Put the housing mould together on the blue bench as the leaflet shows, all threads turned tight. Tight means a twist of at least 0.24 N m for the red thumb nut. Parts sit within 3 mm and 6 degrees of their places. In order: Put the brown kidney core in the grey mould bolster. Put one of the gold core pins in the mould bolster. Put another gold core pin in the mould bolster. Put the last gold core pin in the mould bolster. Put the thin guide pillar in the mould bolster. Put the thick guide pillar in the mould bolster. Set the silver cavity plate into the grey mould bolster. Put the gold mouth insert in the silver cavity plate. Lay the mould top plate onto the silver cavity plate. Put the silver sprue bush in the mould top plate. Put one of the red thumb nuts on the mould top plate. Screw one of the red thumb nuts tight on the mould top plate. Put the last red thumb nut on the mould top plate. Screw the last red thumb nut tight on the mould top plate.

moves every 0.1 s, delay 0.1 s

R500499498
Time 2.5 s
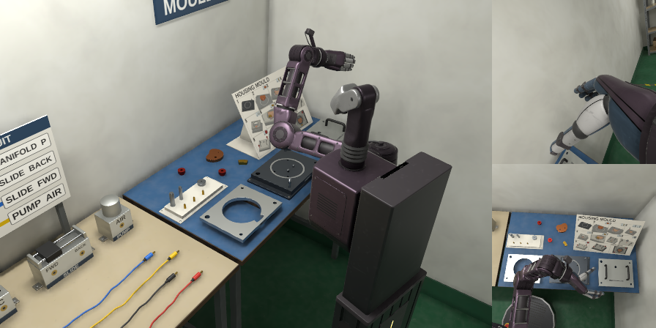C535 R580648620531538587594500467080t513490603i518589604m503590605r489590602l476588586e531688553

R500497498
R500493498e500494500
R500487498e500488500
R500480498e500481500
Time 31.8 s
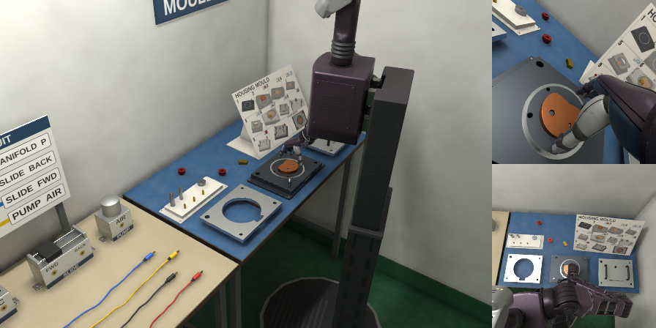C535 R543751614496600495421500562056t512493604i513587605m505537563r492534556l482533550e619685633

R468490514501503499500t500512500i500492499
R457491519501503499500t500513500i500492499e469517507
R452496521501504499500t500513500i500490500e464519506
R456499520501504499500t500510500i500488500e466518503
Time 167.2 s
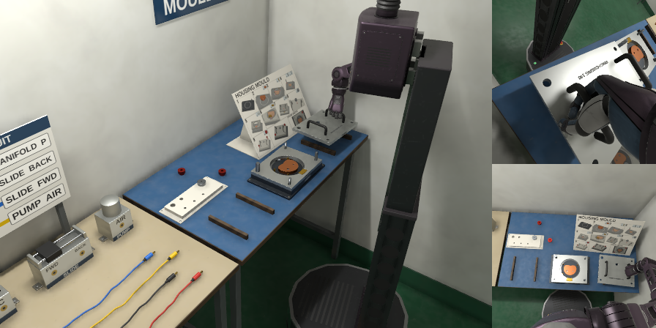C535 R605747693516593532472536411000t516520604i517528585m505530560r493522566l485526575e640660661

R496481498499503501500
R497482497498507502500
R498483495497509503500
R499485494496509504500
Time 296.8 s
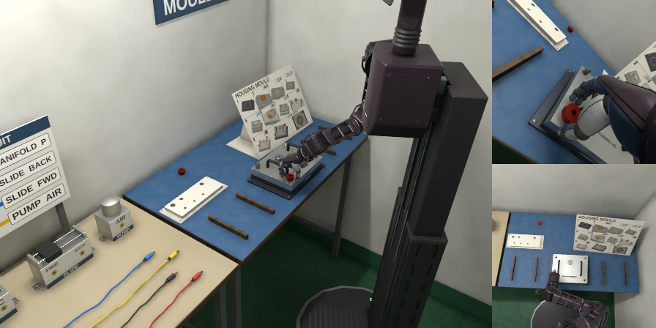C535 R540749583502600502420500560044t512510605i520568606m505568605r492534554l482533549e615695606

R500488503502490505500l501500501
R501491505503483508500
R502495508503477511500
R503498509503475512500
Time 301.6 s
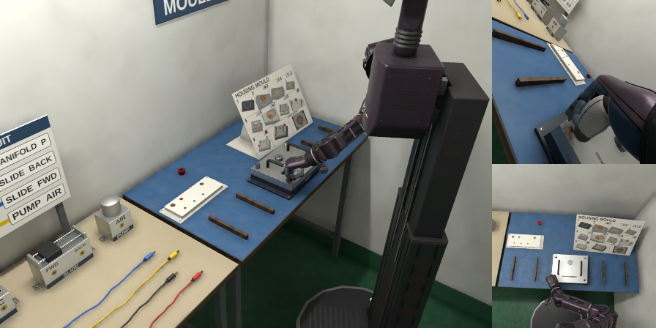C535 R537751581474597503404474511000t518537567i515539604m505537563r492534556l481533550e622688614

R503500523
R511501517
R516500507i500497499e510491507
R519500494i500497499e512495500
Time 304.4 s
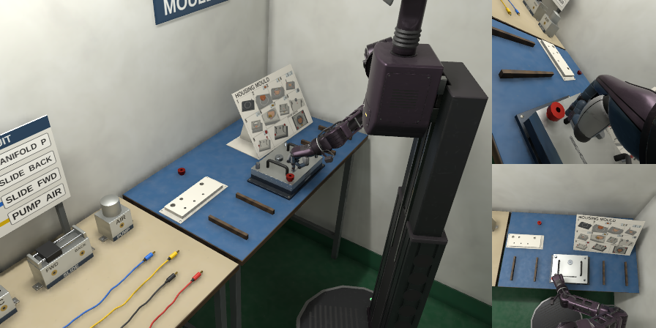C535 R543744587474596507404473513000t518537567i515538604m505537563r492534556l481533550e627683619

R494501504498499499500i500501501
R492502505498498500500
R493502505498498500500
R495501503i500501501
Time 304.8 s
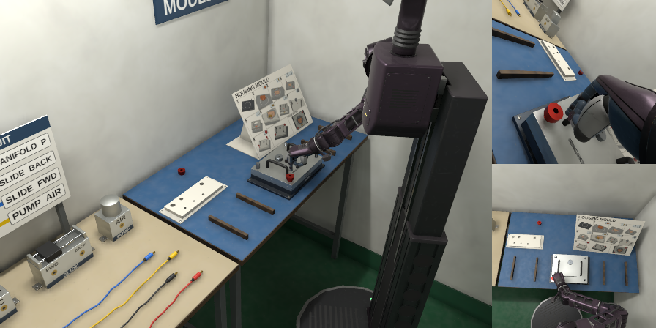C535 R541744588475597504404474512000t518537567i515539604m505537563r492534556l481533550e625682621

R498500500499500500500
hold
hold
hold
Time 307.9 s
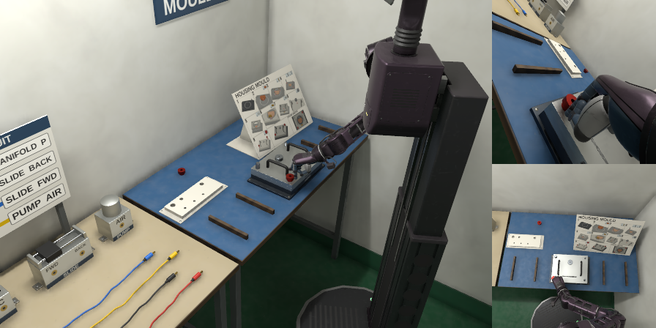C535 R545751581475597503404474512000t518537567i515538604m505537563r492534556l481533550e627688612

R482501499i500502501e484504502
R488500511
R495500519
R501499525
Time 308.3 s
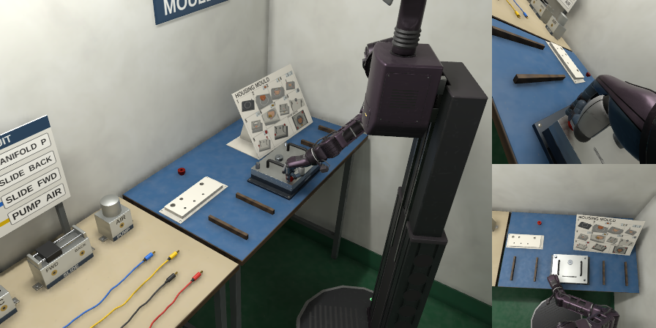C535 R538751581475597502404474512000t518537567i515540605m505537563r492534556l481533550e623688614

R508500526
R515500518i500496499
R518500502i500495499
R517500487i500494498
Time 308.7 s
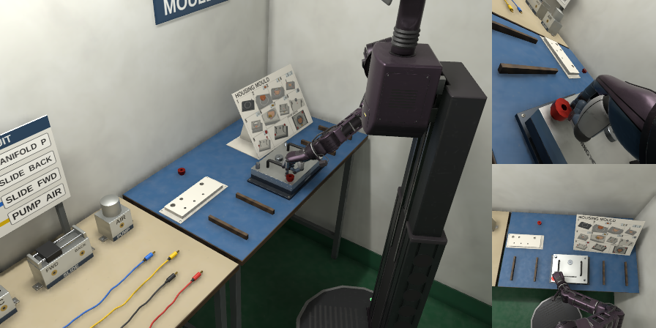C535 R541751589475597503404475512000t518537567i514544606m505537563r492534556l481533550e627684618

R509499477
R500499471i500497499
R488500472i500501500
R481500482e484511494
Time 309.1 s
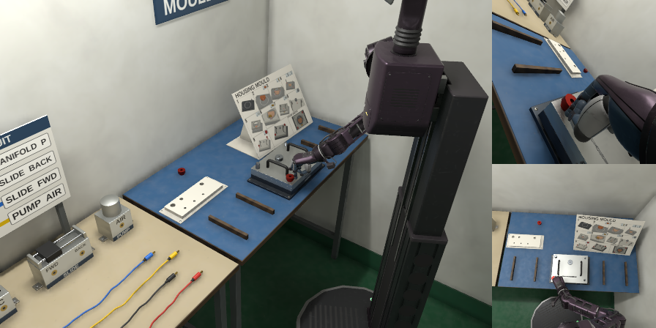C535 R545751581475597503404474512000t518537567i515538604m505537563r492534556l481533550e628688612

R482501498i500501500
R488500511i500502501
R495500520
R501499525i499504502
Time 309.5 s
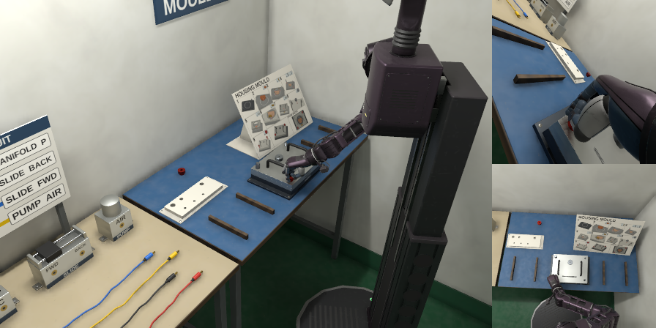C535 R538751581475597503404475512000t518537567i515539604m505537563r492534556l481533550e623688614

R507500524
R513500516
R517500501i500495499
R516500488i501495498
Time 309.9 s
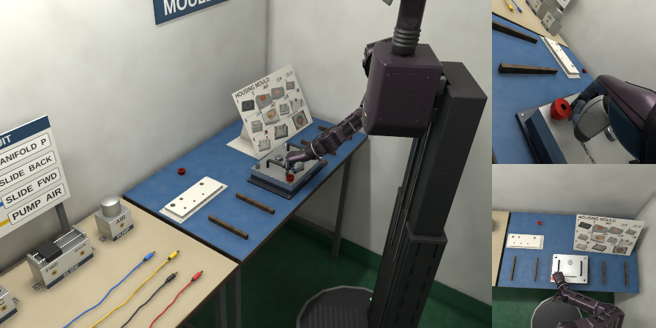C535 R541751589475597503404475512000t518537567i514544606m505537563r492534556l481533550e627684617

R509500477i501494498
R500499470i501493498
R489499471
R481500483i499502501
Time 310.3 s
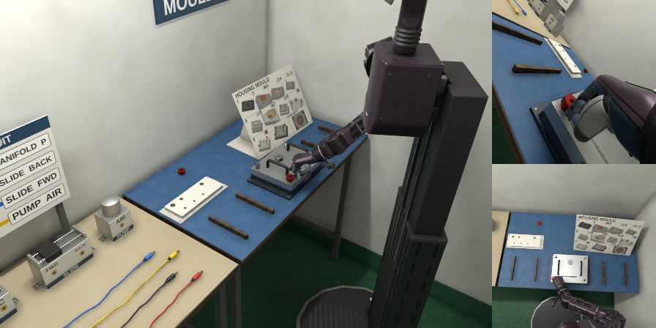C535 R545751581475597503404474512000t518537567i515537603m505537563r492534556l481533550e628688612

R482501499i500502501
R488501511e488498510
R495500520i500502501
R501499525
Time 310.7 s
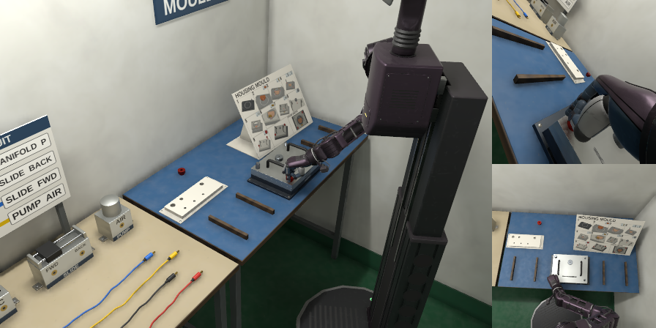C535 R538751580475597502404474512000t518537567i515539604m505537563r492534556l481533550e623689614

R507500527
R515501519i500496499
R519500503
R518499487i500495498
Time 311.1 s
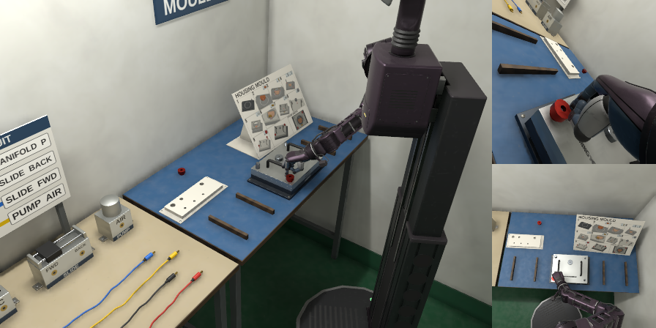C535 R541751590475597503404475512000t518537567i514543606m505537563r492534556l481533550e627684618

R509499476i500497499
R499500471
R488500473i500501501
R480500484i499503501
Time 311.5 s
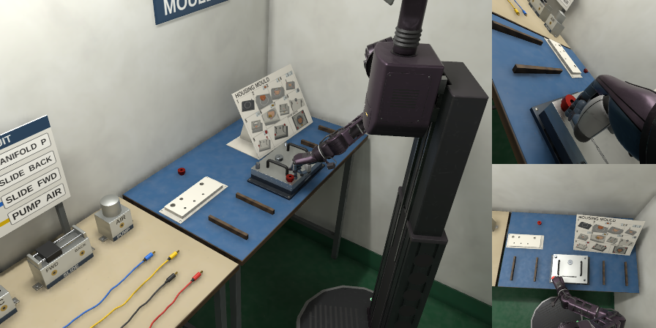C535 R545751583475597503404474512000t518537567i515536603m505537563r492534556l481533550e629687613

R475500500
R475500512e478500509
R484500520
R497500523
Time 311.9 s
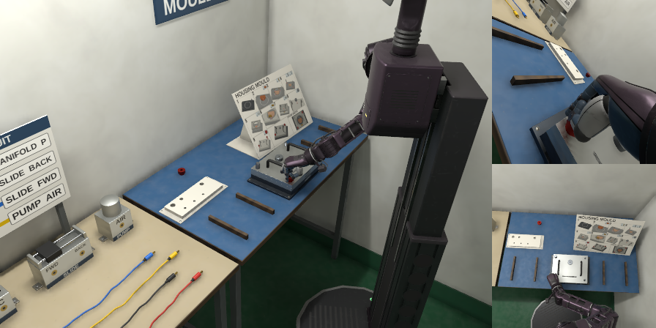C535 R535751582475597503404474512000t518537567i515538604m505537563r492534556l481533550e620689614

R514500519
R524499513
R519499506
Ri500501500
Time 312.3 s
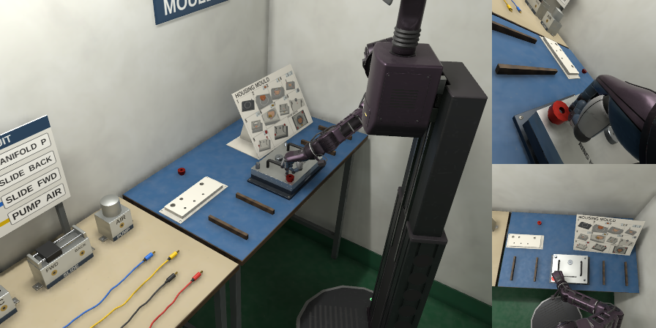C535 R541751590475597503404475512000t518537567i514540604m505537563r492534556l481533550e626684617

Ri500502501
Ri500501501
hold
Ri500501500
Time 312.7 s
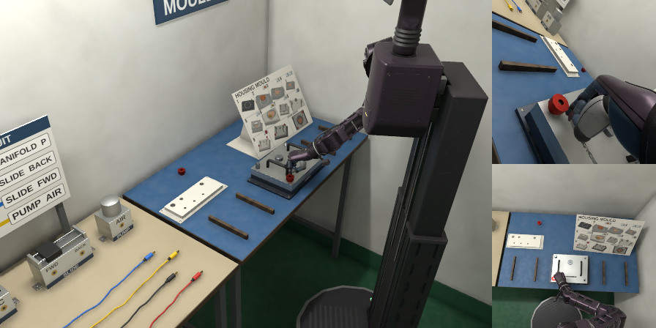C535 R541751590475597503404474512000t518537567i515539604m505537563r492534556l481533550e626684617

R504500495
R510500489
R511500482i500499500
R505500474i500497499
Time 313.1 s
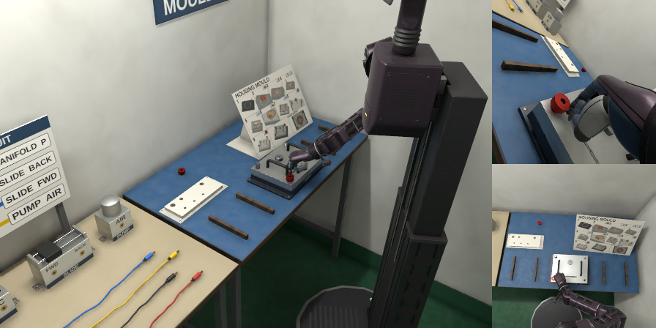C535 R544751588475597504404474512000t518537567i514543605m505537563r492534556l481533550e629685616

R495500468i500497499
R483499471i500501500e486514489
R480500488i500501500
R484501506i500501500
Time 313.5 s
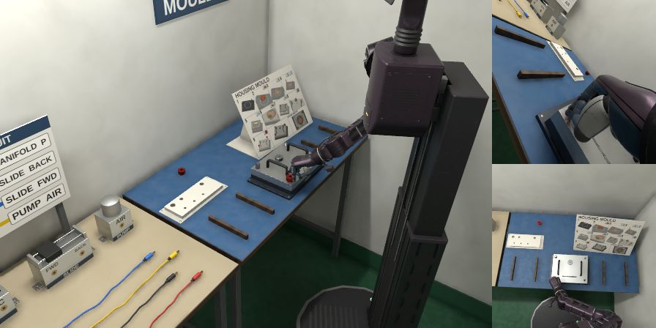C535 R541751578474597504404474512000t518537567i515538604m505537563r492534556l481533550e625690611

R492501518i499504501
R498500524
R504500526
R512500525
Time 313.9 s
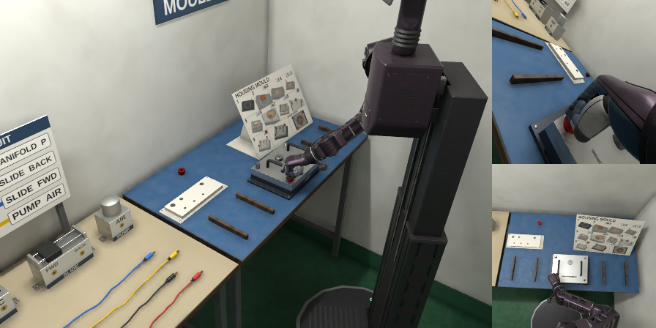C535 R537751584474597503404474512000t518537567i514545606m505537563r492534556l481533550e624687615

R515497514
R510492505i500497499
R503487498i500499500
R499485497
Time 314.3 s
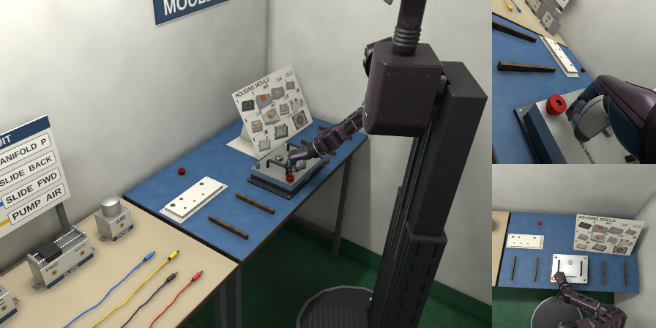C535 R542749590474597503404474512000t518537567i515539604m505537563r492534556l481533550e627683618

R498487499
Ri500501500
hold
hold
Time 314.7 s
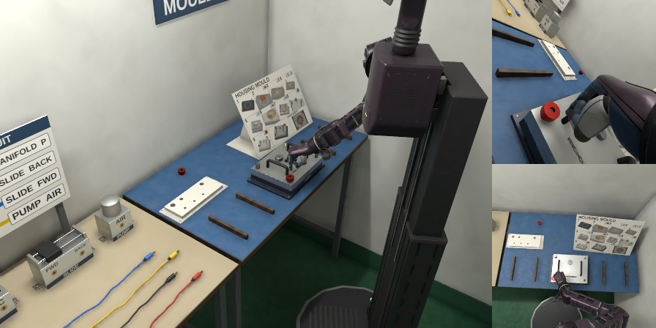C535 R542745590475597503404475512000t518537567i515539604m505537563r492534556l481533550e627682620

Ri500499500
Rt500500502i500502501
Rt499498515i499514503m500501509
Rt497484532i500532503m499511528
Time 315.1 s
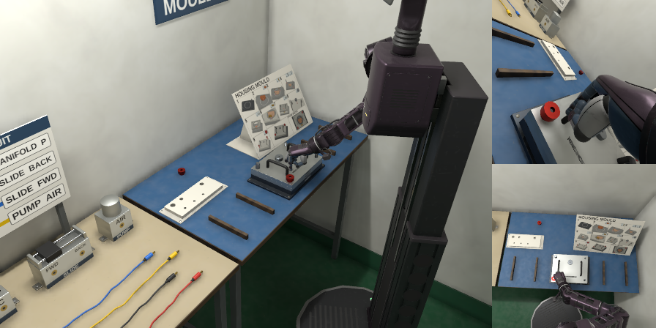C535 R542745589475597503404474512000t518537569i514541605m505537563r492534556l481533550e627682620

Rt496465534i503539501m499537540l501500500
Rt496456520i505535497m500549531
Ri505523496m501540514
Ri503512497m501522502
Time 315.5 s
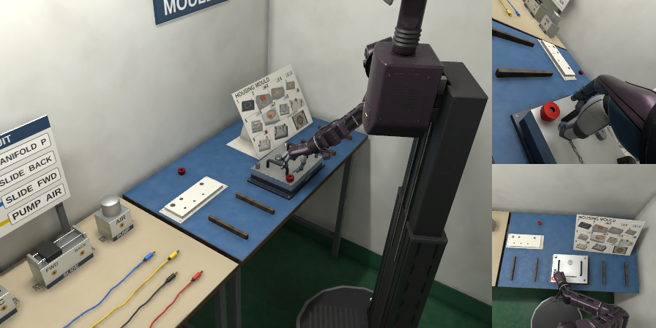C535 R542745589475597503404474512053t514507605i517577607m504568604r492534556l482533550e627682620

Rt499493499
hold
R499499499500498499500t500515501i500488501m500489500
R499499498501494498500t500512501i500488501
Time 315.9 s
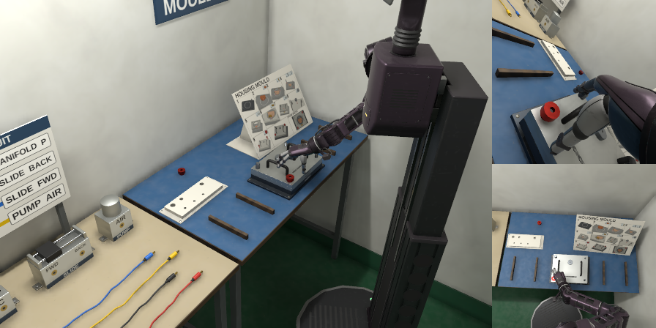C535 R542745589475597503404475512080t512489603i519588605m505589606r492534556l482533550e626681621

R498499497502488497500t500511501i500488500m500490499
R498500495502481496500t500506500i501490499m500489499
R498500495502476494500i501489500m500488500
R498499495502474493500t500503498i500495500m500490500
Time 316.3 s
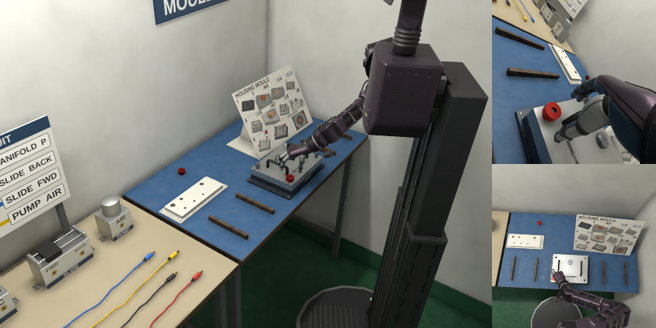C535 R541745588479598501403479492054t512505606i520571605m505573605r492534556l482533550e619676628

R498499495502474493500t500508499i500496500
R498499494502474493500t500504500i500497500
R498499494503474493500t501517498i499489499m500491498r500500498l500500498
R498498494503473494500t500504500i500498500m500498500r500500499l501500500
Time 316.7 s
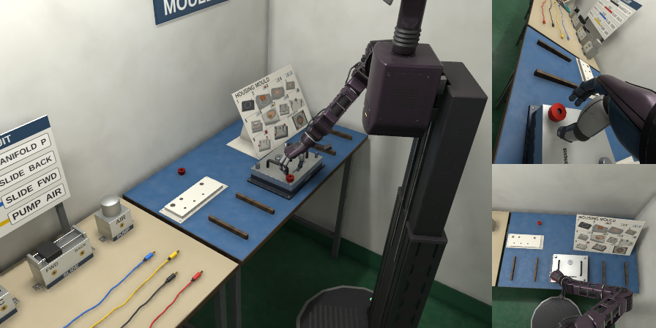C535 R541744586488599498411489456042t512511604i520565605m505566605r492534556l482533550e605667637

R498499494502474494500t501517497i499493499m500493498r500500498l500500499
R499499494502475493500t500495501i500505500m500504501r500500501l500500501
R499500495502478494500
R499502497501484496500
